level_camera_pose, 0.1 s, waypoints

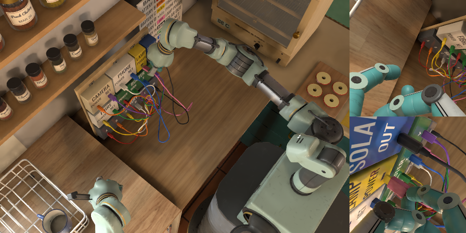R -61 1047 720, -35 93 7, 68 31 -66, 12, tips 0 27 99, 6 4 145, -7 4 145. L -198 1036 290, -27 77 58, -34 -64 69, 29, tips 0 -29 102, 17 -9 146, -17 -9 146. Base. Camera 1333, 2 89 45, 100 -2 0
R485762430465593507568531434012t500500500i500500500m500500500 L450759323473577558466436569029t500500500i500500500m500500500 B500500500

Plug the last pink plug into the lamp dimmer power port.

R486761430465593508568531434000t500501500i492498495m507499496 L450759322473577558466436569030i500501500
